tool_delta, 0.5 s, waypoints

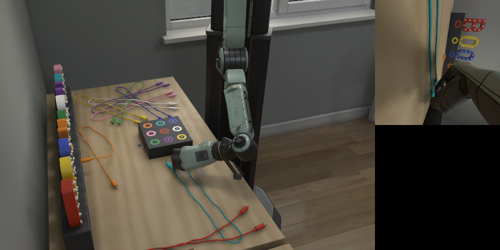R -27 818 1059, -42 52 74, -88 -5 -47, 9, tips 20 36 149, 21 76 150, 8 52 89, -14 48 79. Base. Camera 840, 0 53 85, 100 1 0

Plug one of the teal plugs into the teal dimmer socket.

R510497507500501500501t500500500i500500500m500500500r500500500
